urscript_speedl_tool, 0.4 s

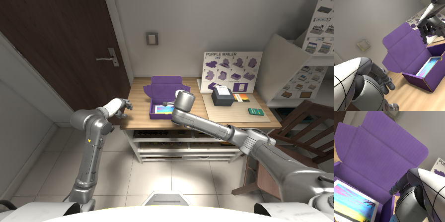R 66 541 508, 0 98 20, 6 -20 98, 57, tips 10 0 134, 16 98 138, 7 47 80, -11 43 71. L -220 517 429, 17 91 39, -37 42 -82, 27, tips 15 -29 134, 25 -72 135, 7 -72 135, -11 -73 132. Base. Head 0 50. Camera 1471, 0 77 64, 100 0 0

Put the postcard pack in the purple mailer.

speedl(in_tool([-0.239, 0.006, -0.022, 0.08, 0.01, 0.00]), a=5) # right
rq_move(83) # right
set_thumb([-0.001, -0.013, 0.001]) # right
set_index([0.000, 0.013, -0.001]) # right
set_middle([0.000, 0.000, 0.000]) # right
set_ring([0.000, 0.000, 0.000]) # right
speedl(in_tool([0.001, -0.001, 0.000, 0.00, 0.00, 0.00]), a=5) # left
rq_move(188) # left
set_thumb([0.000, 0.000, 0.000]) # left
set_index([0.000, 0.000, 0.000]) # left
set_middle([0.000, 0.000, 0.000]) # left
set_ring([0.000, 0.000, 0.000]) # left
set_base([0.000, 0.000, 0.000])
set_head([0.00, 0.00])
